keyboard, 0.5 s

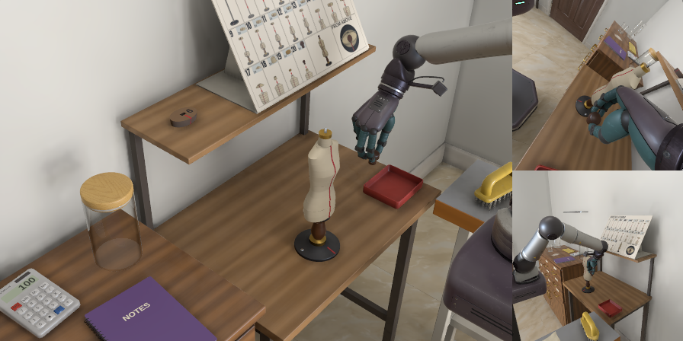R 266 846 1200, 0 100 0, -71 0 -70, 19, tips 15 29 124, 24 63 125, 5 63 125, -10 42 56, -22 41 51. Base. Camera 1070, 0 60 80, 100 0 0

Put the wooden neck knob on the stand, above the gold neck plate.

> a51 r104 s28 q18 x15 ring -1 2 -1
